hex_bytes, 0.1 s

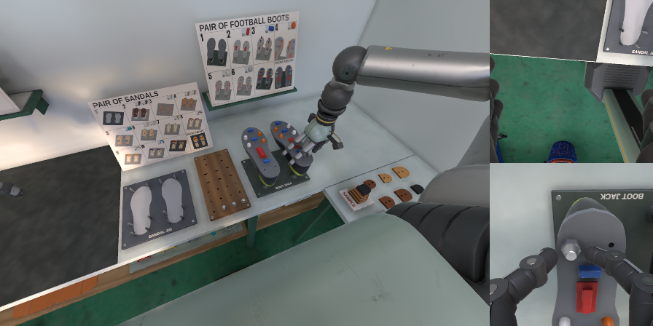R 242 506 433, -1 100 0, -91 -1 -42, 23, tips 0 -21 145, 23 103 129, 0 19 146, -23 103 129. L -539 328 146, 0 100 0, 93 0 36, 126, tips 0 76 145, 23 -74 147, 0 -74 147, -23 -74 147. Base. Head -21 53. Camera 661, 0 80 60, 100 0 0

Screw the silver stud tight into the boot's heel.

8008008007FC7FC55ED03800800800800800800800800800800800800800800800800800800000800800800800800800800800800800800800800800800800800
